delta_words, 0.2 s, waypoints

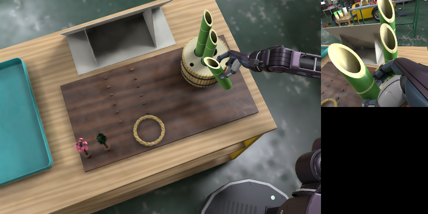R 206 1098 486, -65 66 -39, -35 20 91, 30, tips 13 18 104, 20 61 105, 5 61 105, -9 36 47, -18 35 43. Base. Camera 1354, 1 95 31, 100 -1 0

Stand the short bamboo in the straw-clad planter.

R right 40 up 20 away 40 tipaway 3 cw 13 tipleft 12 close 14t502525492i499487497m500487495r501499501l501499501 B499500500
